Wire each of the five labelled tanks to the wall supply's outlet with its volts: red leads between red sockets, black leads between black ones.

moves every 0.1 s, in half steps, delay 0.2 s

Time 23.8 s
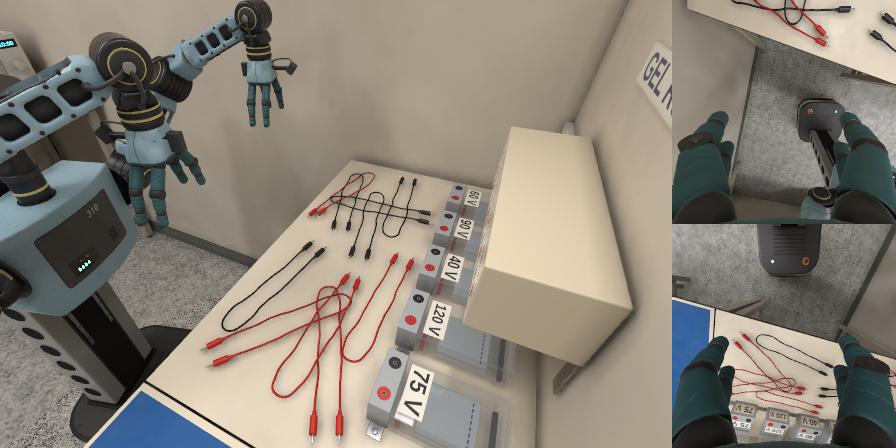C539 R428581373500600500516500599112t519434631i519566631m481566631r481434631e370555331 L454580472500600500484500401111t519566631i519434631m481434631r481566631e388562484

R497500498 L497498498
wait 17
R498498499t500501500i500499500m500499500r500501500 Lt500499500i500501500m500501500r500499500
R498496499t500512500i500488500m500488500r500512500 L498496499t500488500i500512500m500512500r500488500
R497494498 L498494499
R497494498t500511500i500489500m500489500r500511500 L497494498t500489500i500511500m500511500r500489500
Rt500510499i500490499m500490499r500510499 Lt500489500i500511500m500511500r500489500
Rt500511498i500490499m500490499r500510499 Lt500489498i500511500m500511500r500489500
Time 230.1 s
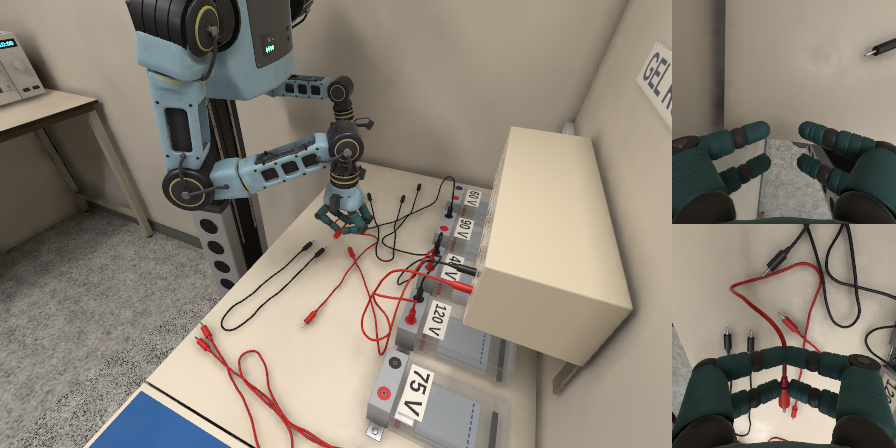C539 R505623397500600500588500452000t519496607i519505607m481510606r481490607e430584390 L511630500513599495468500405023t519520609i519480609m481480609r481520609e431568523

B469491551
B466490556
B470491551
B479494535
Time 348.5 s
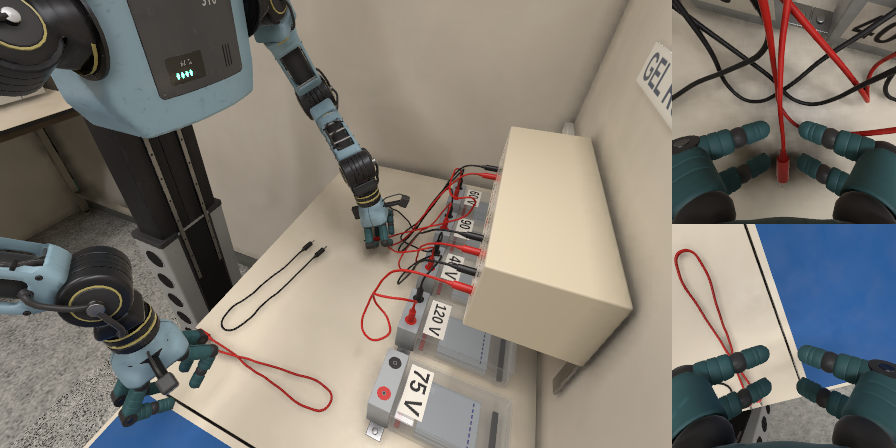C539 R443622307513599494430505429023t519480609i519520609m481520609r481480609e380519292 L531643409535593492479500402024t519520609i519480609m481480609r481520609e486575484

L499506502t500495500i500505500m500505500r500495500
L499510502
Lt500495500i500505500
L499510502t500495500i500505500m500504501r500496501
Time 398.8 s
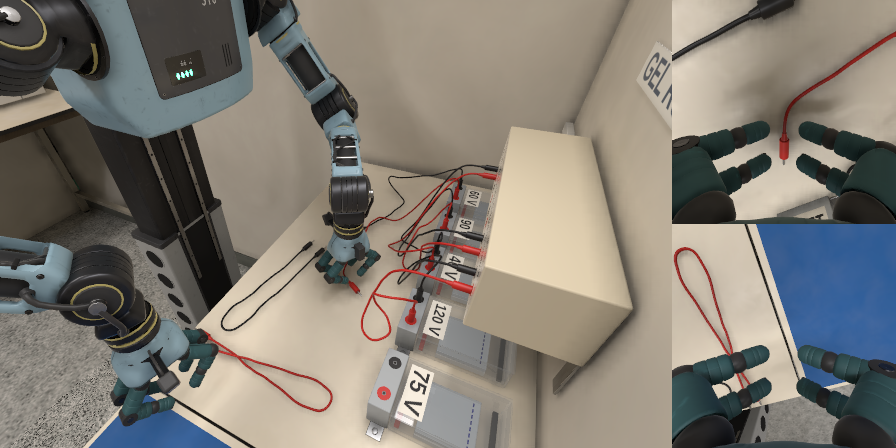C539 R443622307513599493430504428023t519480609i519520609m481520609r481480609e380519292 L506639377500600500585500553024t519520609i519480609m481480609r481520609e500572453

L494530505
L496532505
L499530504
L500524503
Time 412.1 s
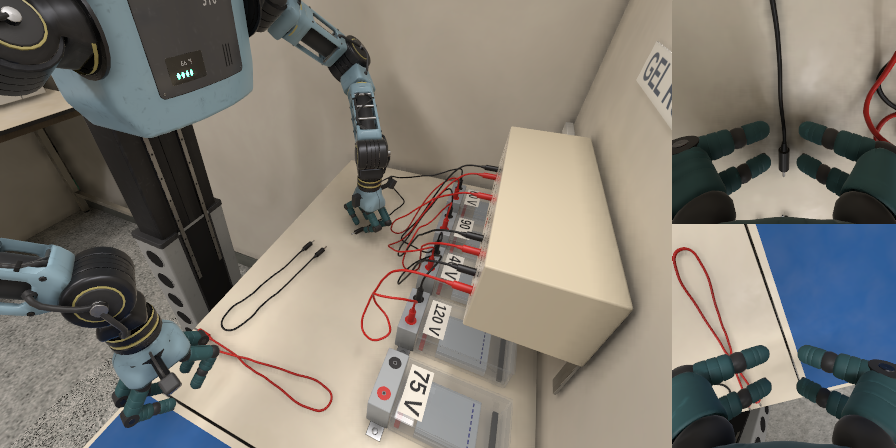C539 R443623307513599493430504428023t519480609i519520609m481520609r481480609e380520292 L520644425500600500558500419024t519520609i519480609m481480609r481520609e509553492

L499506502
hold
hold
L499506502t500495500i500505500m500505500r500495500
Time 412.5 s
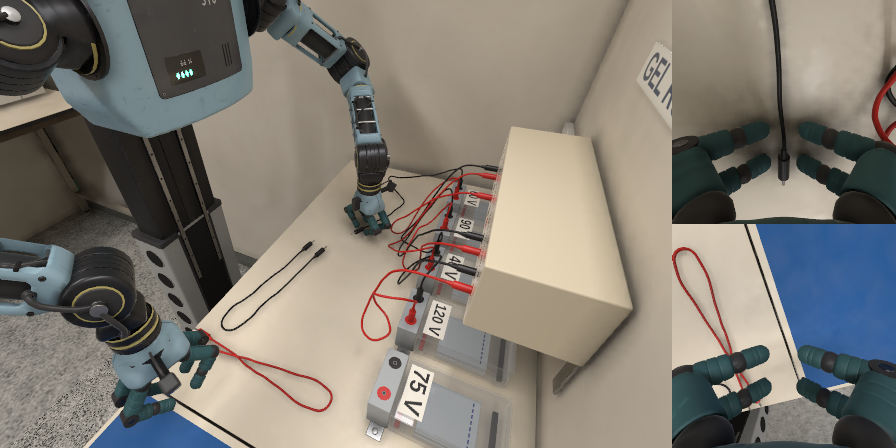C539 R443623307513599493430504428023t519480609i519520609m481520609r481480609e380520292 L520646425500600500558500419024t519520609i519480609m481480609r481520609e509554491

L499508502
hold
L498508503t500496501i500504501m500504501r500496501
Lt500496501i500504501m500504501r500496501
Lt500496501i500504501m500504501r500496501
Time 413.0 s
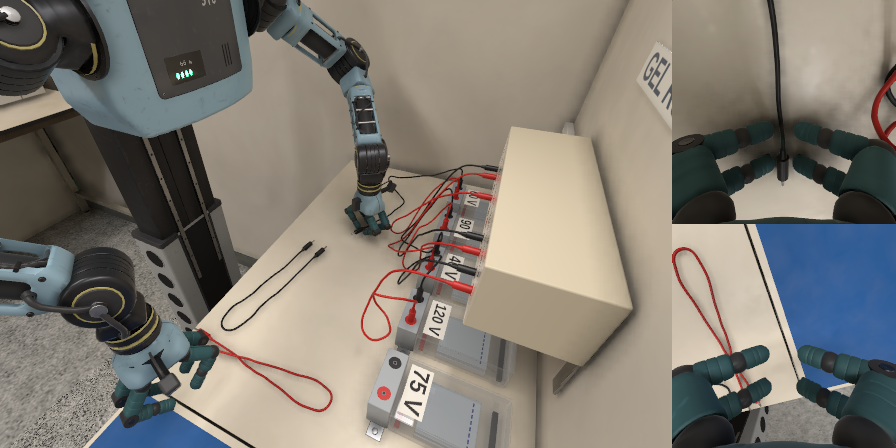C539 R443623307513599493430504428023t519480609i519520609m481520609r481480609e380520292 L521646425500600500558500419015t519515608i519484608m481484608r481516608e509555491

Lt500496501i500504501m500504501r500496501
Lt500496501i500504501m500499501r500501501
Lt500496501i500504501
Lt500496501i500504501
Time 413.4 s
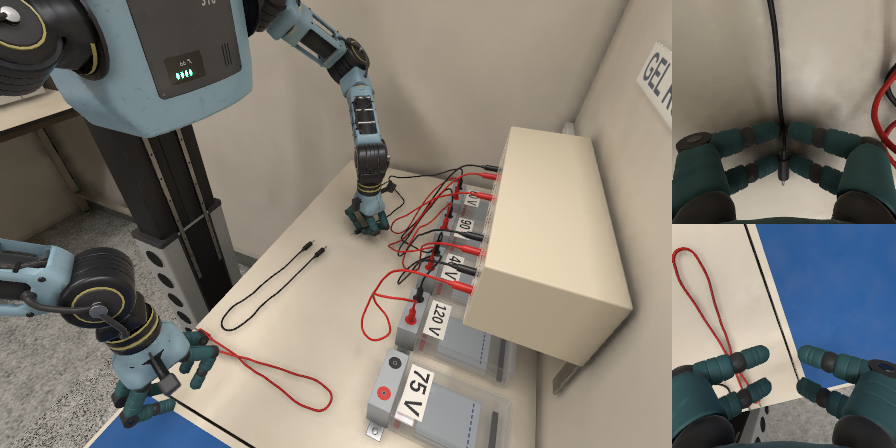C539 R443623307513599493430504428023t519480609i519520609m481520609r481480609e380520292 L520646424500600500558500419005t519510608i519489608m481488608r481512608e509555491

Lt500496501i500504501
Li500504501
Lt500497498i500505497m500505498r500495498
Lt500490491i500515487m500516488r500484488
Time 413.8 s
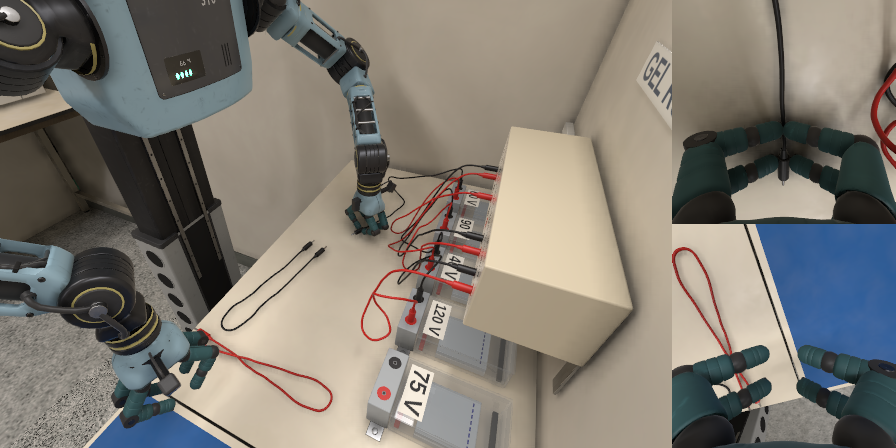C539 R443623307513599493430504428023t519480609i519520609m481520609r481480609e380520292 L521646424500600500558500419000t519507609i519491609m481487609r481513609e509555491

Lt500485485i500522477m500523478r500477478
Lt500484484i500523475m500523476r500477476
Lt500486486m500521478r500478478
R499498502 Li500521477m500521479
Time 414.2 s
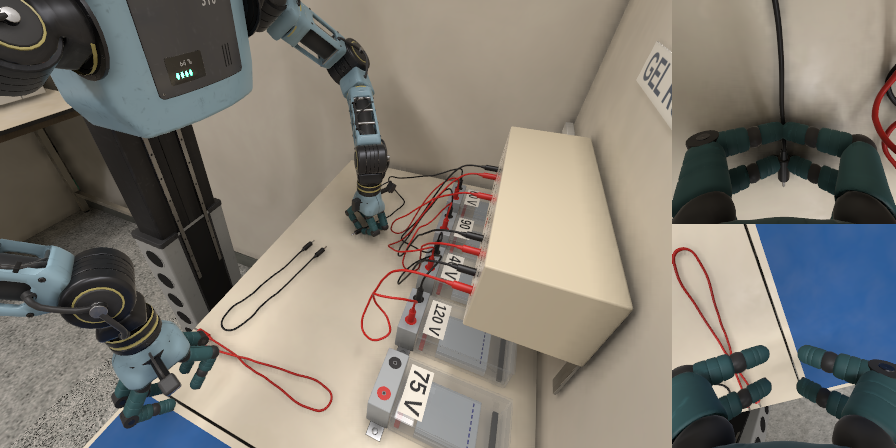C539 R443623307513599493430504428023t519480609i519520609m481520609r481480609e380520292 L521647424500600500558500419000t519504607i519494607m481490607r481511607e509555491

L498502506
L487480511
L471452519
L441428533500498500500
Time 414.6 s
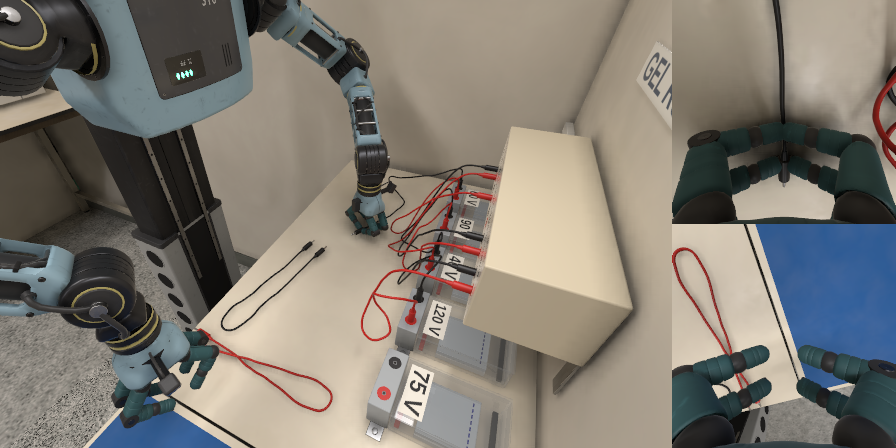C539 R443623307513599493430504428023t519480609i519520609m481520609r481480609e380520292 L520647424500600500558500419000t519504606i519495607m481491606r481511607e509555491

L414418546500494500500t500486487m500520480
L424406546501476498500r500478477
L457394535502458497500
L504394518502438494500i500520478r500478478
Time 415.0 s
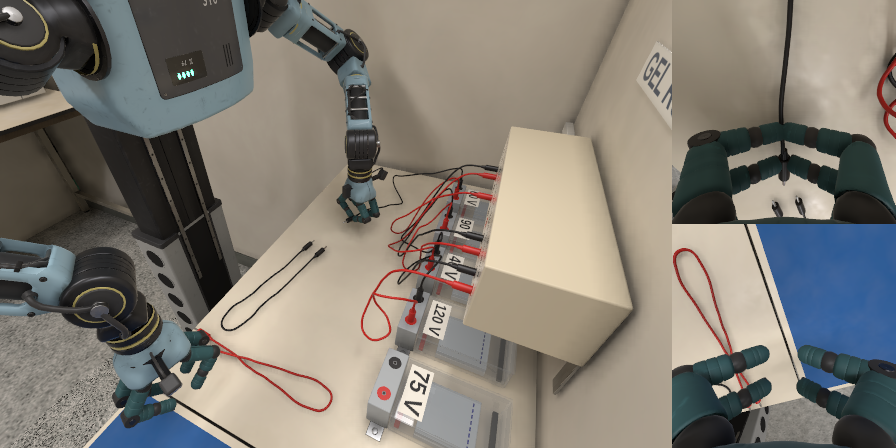C539 R443623307513599493430504428023t519480609i519520609m481520609r481480609e380519292 L513637429500600500559500420000t519504606i519495607m481491606r481510607e507549498

L536406504503426492500t500487489i500519480m500518483r500481481
L555422493502418491500m500519481r500481481
L558434488500416493500t500487488i500520479m500520481
L556442481499414494500i500520478m500520480r500480480
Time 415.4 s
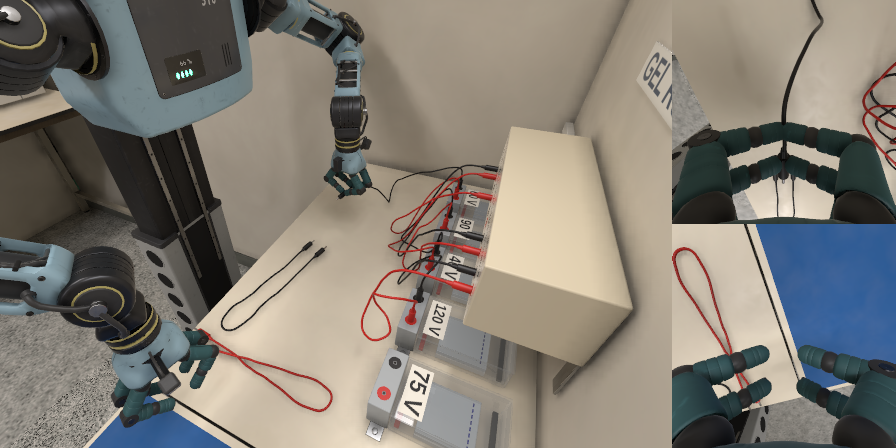C539 R443623307513599493430504428023t519480609i519520609m481520609r481480609e380520292 L509622433503600501577498437000t519504607i519495607m481491606r481509607e506542505

L553448479498414496500t500486487
L550454472496412495500i500521477m500521479r500479479
L551458468495414496500r500479478
L553460462494414498500
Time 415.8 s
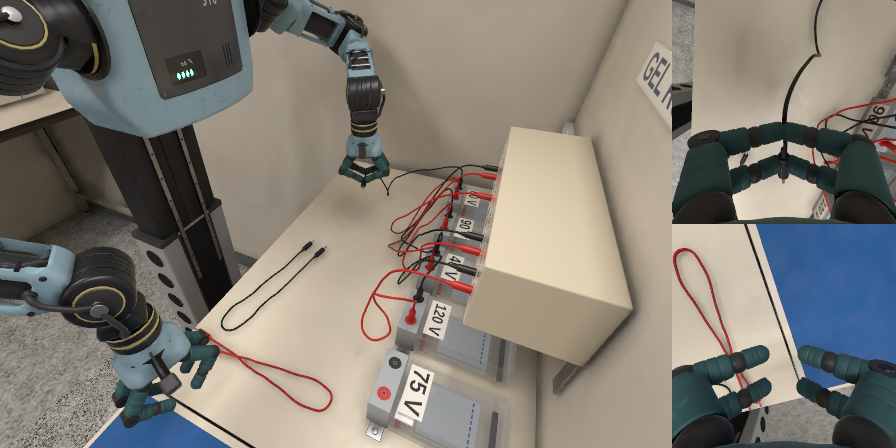C539 R443623307513599493430504428023t519480609i519520609m481520609r481480609e380519292 L520609430506600504599494488000t519504607i519495607m481491607r481509607e508541503

L559462457493414500500m500521478
L564464450494416501500
L571464448493418502500
L580468442495422504500
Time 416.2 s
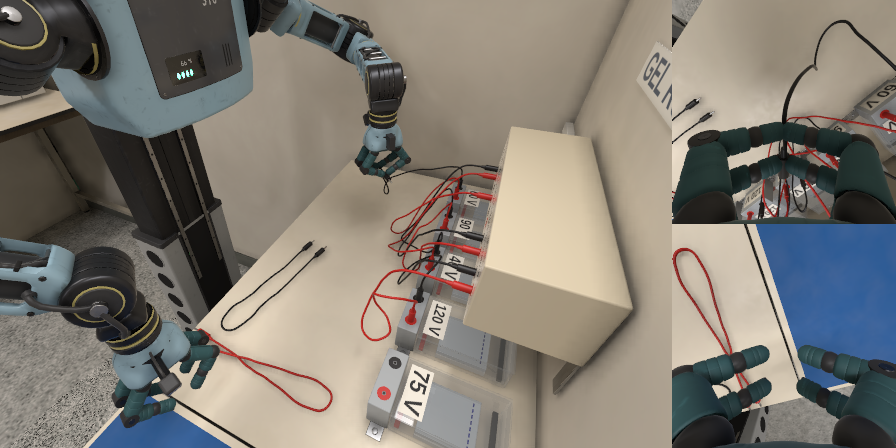C539 R443623307513599493430504428023t519480609i519520609m481520609r481480609e380519292 L529602424505600504592494539000t519504607i519495607m481491607r481509607e512544497

L592472439494426505500
L603484437495436504500
L611496440495450504500
L601506450497468500500
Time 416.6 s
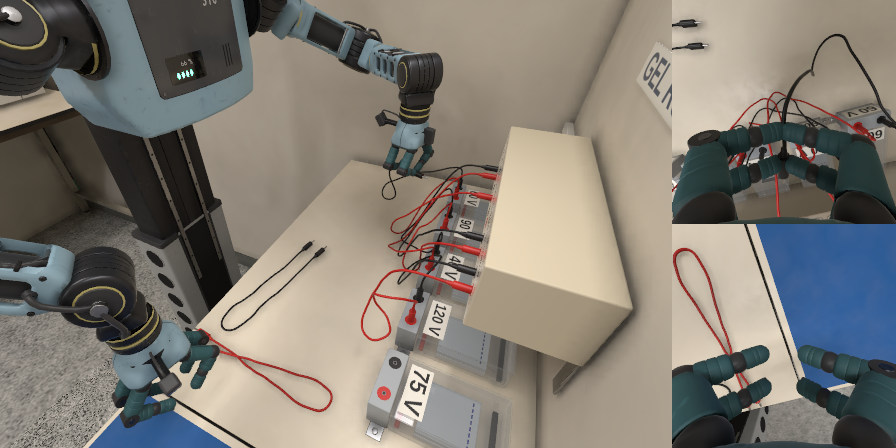C539 R443623307513599493430504428023t519480609i519520609m481520609r481480609e380519292 L543597414501600502564498577000t519504607i519495607m481491607r481509607e517547485

L586512461
L554510477
hold
hold
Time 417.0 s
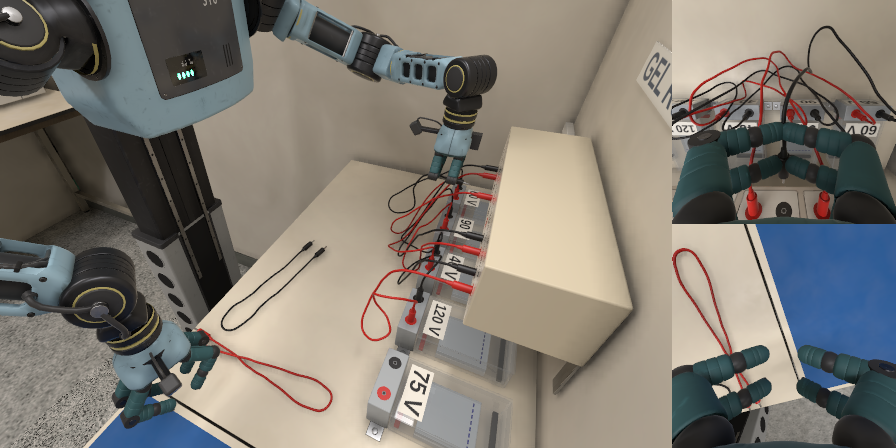C539 R443623307513599493430504428023t519480609i519520609m481520609r481480609e380519292 L561597405498600501544500590000t519504607i519495607m481491607r481509607e521547470

hold
hold
hold
hold
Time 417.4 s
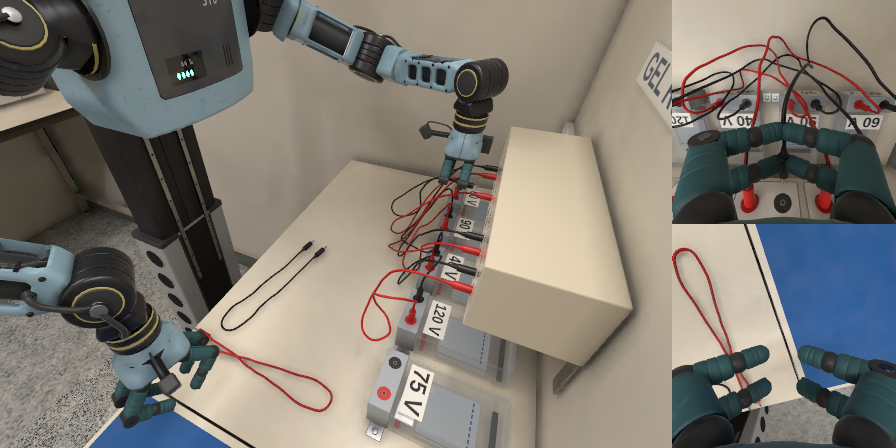C539 R443623307513599493430504428023t519480609i519520609m481520609r481480609e380519292 L564598403499600500544500590000t519504607i519495607m481491607r481509607e522547467

hold
hold
hold
hold
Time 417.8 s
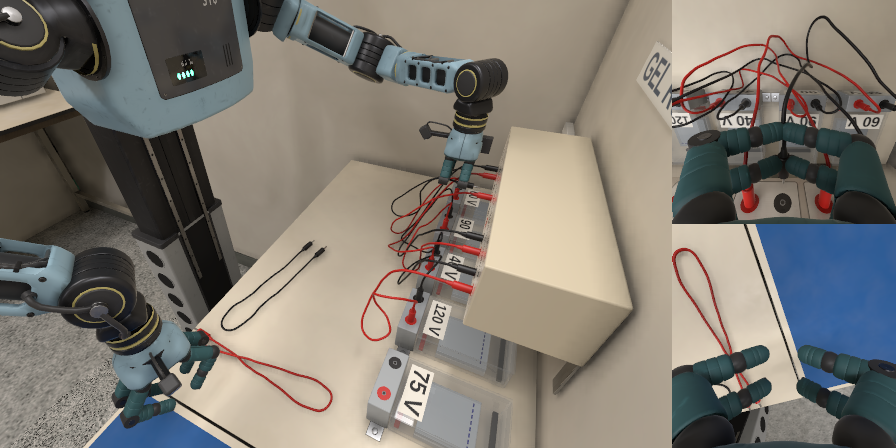C539 R443623307513599493430504428023t519480609i519520609m481520609r481480609e380519292 L564598403499600500544500590000t519504607i519495607m481491607r481509607e522547467

hold
hold
hold
hold
hold
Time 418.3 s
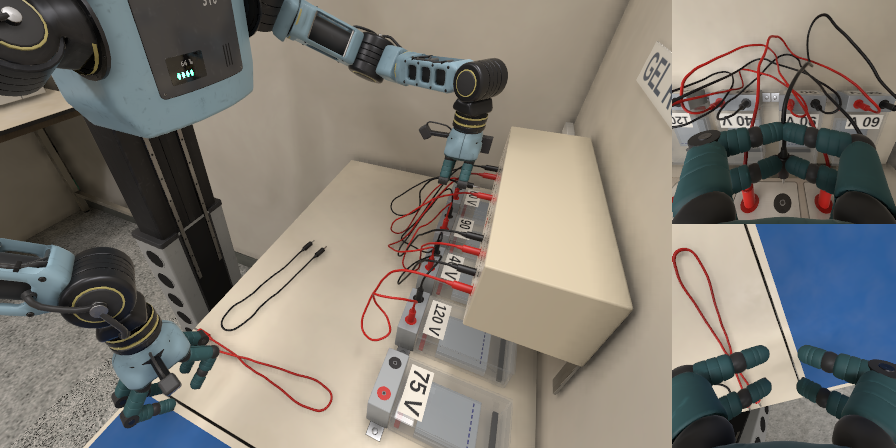C539 R443623307513599493430504428023t519480609i519520609m481520609r481480609e380519292 L564598403499600500544500590000t519504607i519495607m481491607r481509607e522547467

hold
hold
hold
hold
hold
hold
hold
hold
hold
hold
hold
Lt500486486
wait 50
Lt500486487
hold
hold
hold
Li500521476
hold
hold
hold
hold
hold
hold
hold
hold
hold
hold
hold
hold
hold
hold
hold
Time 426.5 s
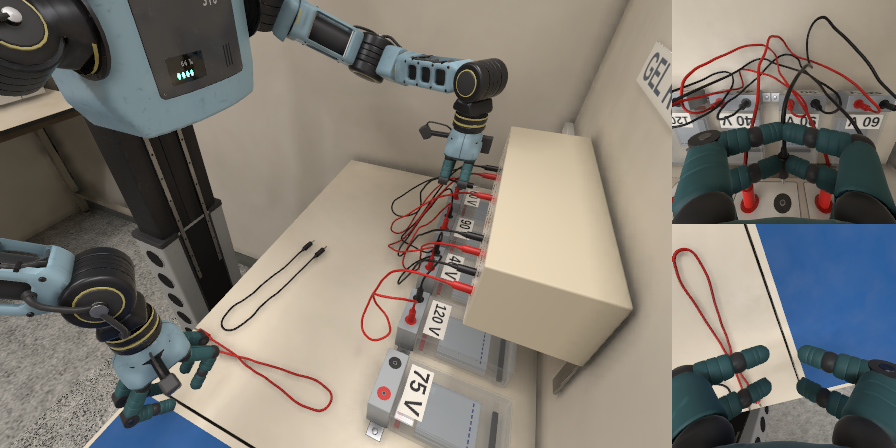C539 R443623307513599493430504428023t519480609i519520609m481520609r481480609e380519292 L564598403499600500544500590000t519504606i519495607m481491607r481509607e522547467

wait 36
L514494495
L527490487
L532488484
L528494486
L520496490
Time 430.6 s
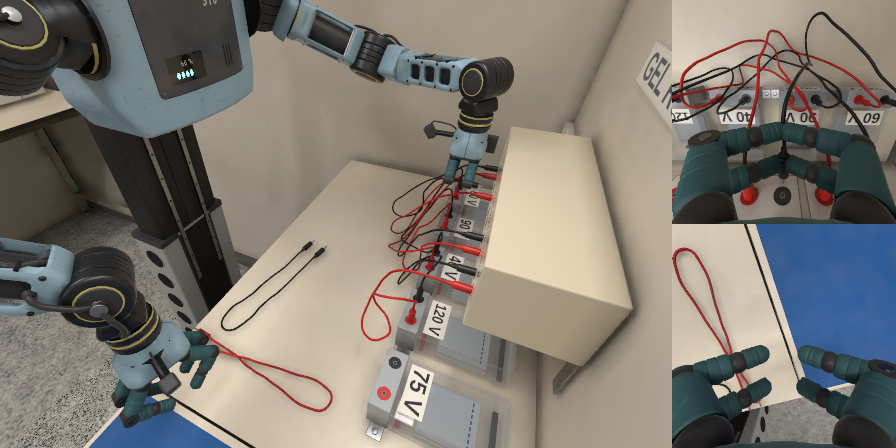C539 R443623307513599493430504428023t519480609i519520609m481520609r481480609e380519292 L567597402499600500544500590000t519504606i519495607m481491607r481509607e523546465

L515498493
L508498499
hold
hold
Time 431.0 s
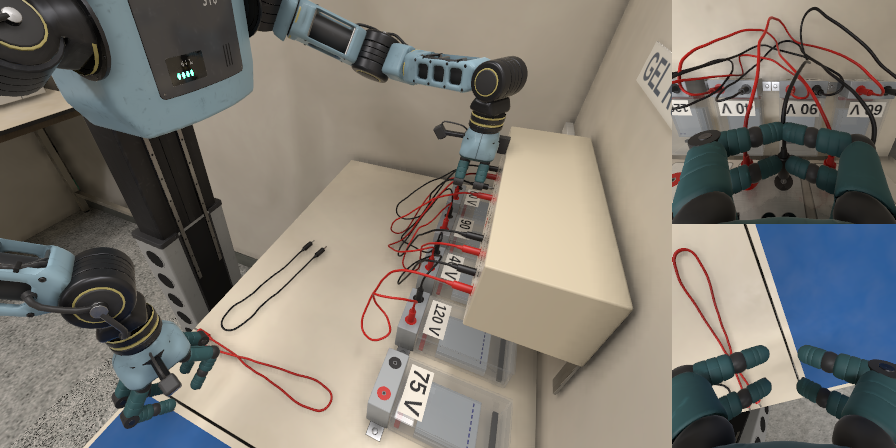C539 R443623307513599493430504428023t519480609i519520609m481520609r481480609e380519292 L570596400499600501544500590000t519504606i519495607m481491607r481509607e524545461

hold
hold
L506498499
L510498497
hold
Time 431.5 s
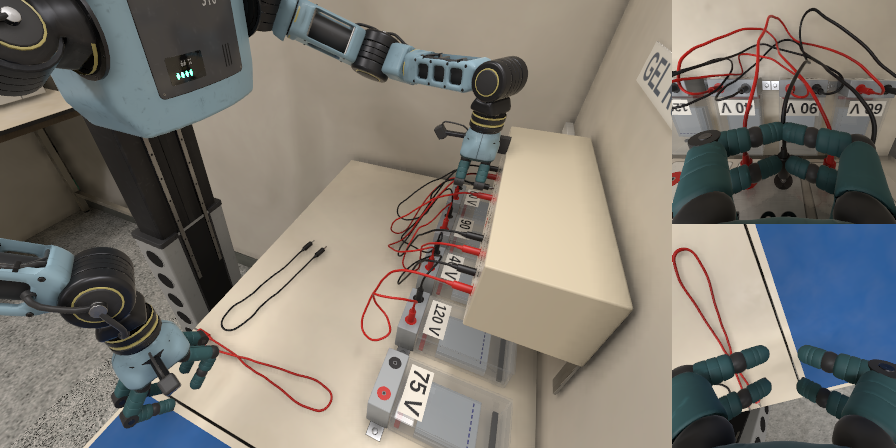C539 R443623307513599493430504428023t519480609i519520609m481520609r481480609e380519292 L571596400499600501544500590000t519504606i519495607m481491607r481509607e524544460

hold
hold
hold
L508500499
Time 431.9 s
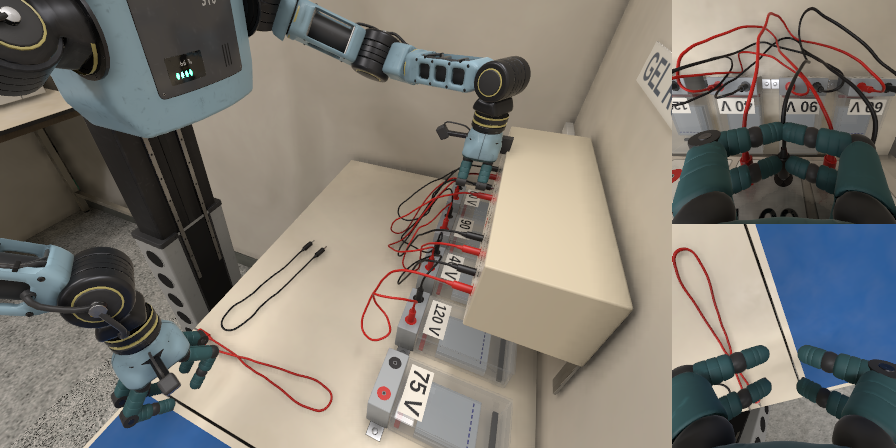C539 R443623307513599493430504428023t519480609i519520609m481520609r481480609e380519292 L571596399499600501544500590000t519504606i519495607m481491607r481509607e524544459

L514500495
L518502493
L522502491
hold
hold
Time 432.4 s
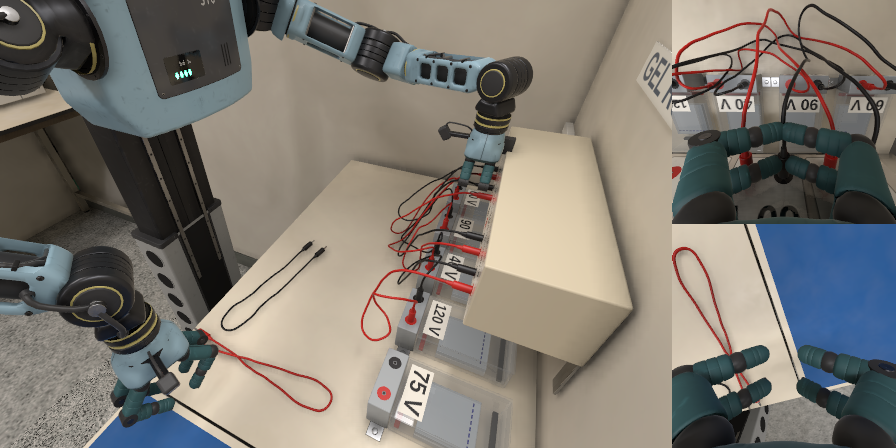C539 R443623307513599493430504428023t519480609i519520609m481520609r481480609e380520292 L573597399499600500544500590000t519504606i519495607m481491607r481509607e524544457

hold
hold
L508498499i500521477
L502498501t500492492i500515485m500515485r500485485
